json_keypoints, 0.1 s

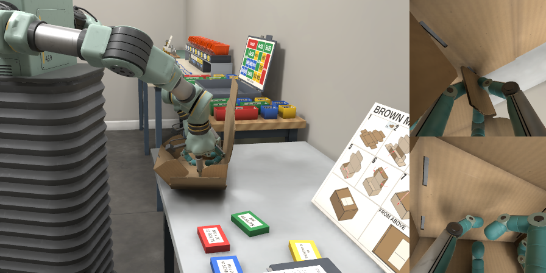R 531 13 12, 5 25 -97, -1 97 25, 11, tips 0 3 143, 17 10 108, -16 9 108. L 544 148 32, 51 11 -85, -17 99 3, 0, tips 0 8 146, 0 -5 144, -9 -4 146. Base. Camera 703 -1127 478, -14 95 -29, 99 15 2
{"right": {"points": [525.2, -16.7, 128.6, 531.4, -2.1, 8.6, 531.1, 27.9, 16.2], "thumb": [0.0, 2.5, 143.4], "index": [16.9, 9.7, 108.1], "middle": [-15.7, 9.5, 107.8]}, "left": {"points": [482.9, 134.2, 134.3, 542.6, 157.6, 32.4, 546.0, 137.9, 31.8], "thumb": [0.0, 8.0, 145.5], "index": [0.2, -4.8, 143.7], "middle": [-8.9, -4.0, 145.6]}, "base": [0.0, 0.0, 0.000]}

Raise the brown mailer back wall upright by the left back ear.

{"right": {"points": [524.4, -15.7, 113.2, 528.9, -14.8, -9.7, 528.5, 37.6, 2.4], "thumb": [0.0, -34.4, 157.4], "index": [16.9, 9.8, 108.0], "middle": [-18.8, 9.5, 108.8]}, "left": {"points": [481.3, 135.7, 117.0, 534.9, 175.5, 13.9, 544.0, 123.5, 12.1], "thumb": [0.0, -17.9, 127.9], "index": [-24.8, 13.8, 117.3], "middle": [24.1, 13.9, 117.1]}}
